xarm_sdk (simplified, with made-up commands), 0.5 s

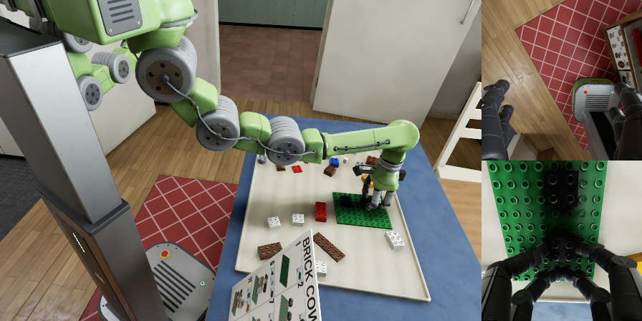R 442 -630 892, -1 -2 -100, 87 50 -2, 24, tips 18 -19 145, 18 21 145, -18 4 146, -18 -5 145. L 489 360 997, 0 0 -100, 0 -100 0, 126, tips 18 74 147, 18 -74 147, -18 -74 147, -18 74 147. Base. Camera -299 -654 1580, 62 44 -65, 59 -81 1
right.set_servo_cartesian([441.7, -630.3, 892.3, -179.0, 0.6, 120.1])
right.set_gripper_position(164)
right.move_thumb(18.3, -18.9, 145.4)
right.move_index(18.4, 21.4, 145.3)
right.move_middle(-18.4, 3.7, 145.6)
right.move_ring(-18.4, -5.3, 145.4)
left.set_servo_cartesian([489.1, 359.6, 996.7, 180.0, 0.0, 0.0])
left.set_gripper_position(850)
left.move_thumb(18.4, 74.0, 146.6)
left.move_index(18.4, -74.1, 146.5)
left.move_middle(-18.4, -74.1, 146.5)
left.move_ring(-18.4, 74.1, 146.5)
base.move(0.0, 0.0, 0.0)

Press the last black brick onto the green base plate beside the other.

right.set_servo_cartesian([442.0, -630.0, 892.0, -178.9, 0.3, 120.1])
right.set_gripper_position(192)
right.move_thumb(18.3, -21.8, 145.7)
right.move_index(18.4, 22.6, 145.6)
right.move_middle(-18.4, 5.7, 146.3)
right.move_ring(-18.4, -8.0, 146.1)
left.set_servo_cartesian([490.2, 357.6, 997.0, 180.0, 0.0, 0.0])
base.move(0.0, 0.1, 0.0)
